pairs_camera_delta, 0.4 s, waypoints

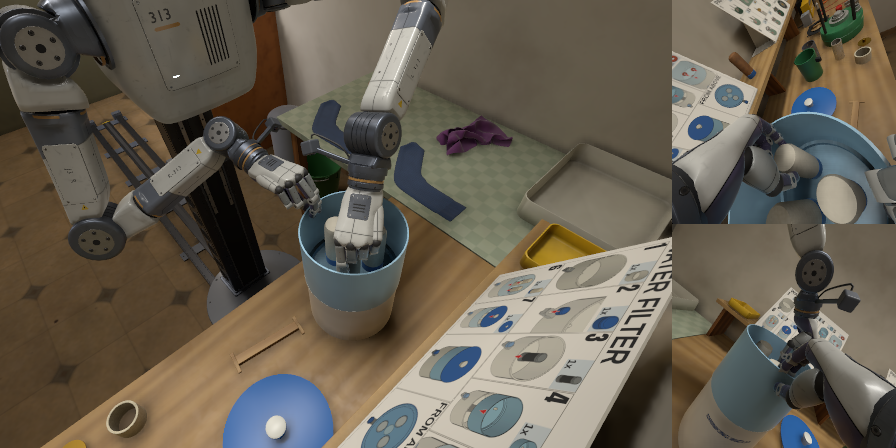R -50 -29 708, 47 79 39, 65 -1 -76, 0, tips 15 39 124, 24 55 126, 7 53 125, -10 43 56, -22 42 51. L 24 59 644, 2 65 76, 23 -74 63, 25, tips 15 -19 124, 15 -73 126, 6 -44 63, -10 -42 56, -22 -41 51. Base. Camera 781, -2 -66 -75

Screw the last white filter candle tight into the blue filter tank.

R: position x=+0 y=+1 z=-1 rotation rx=-0.3 ry=+0.2 rz=-0.1 grip=-1 thumb thumb_x=+2 thumb_y=+18 thumb_z=-7 index index_x=-2 index_y=-7 index_z=-3 middle middle_x=-1 middle_y=-10 middle_z=-5 ring ring_x=+0 ring_y=+0 ring_z=+0 little little_x=+1 little_y=+0 little_z=+0 | L: position x=-1 y=+2 z=+0 rotation rx=+0.4 ry=+13.9 rz=+15.7 grip=-15 thumb thumb_x=+2 thumb_y=-17 thumb_z=-4 index index_x=+2 index_y=+19 index_z=-4 ring ring_x=+0 ring_y=+0 ring_z=+0 little little_x=+0 little_y=+0 little_z=+0 | base forward=+0 left=+0 turn_left=+0.0
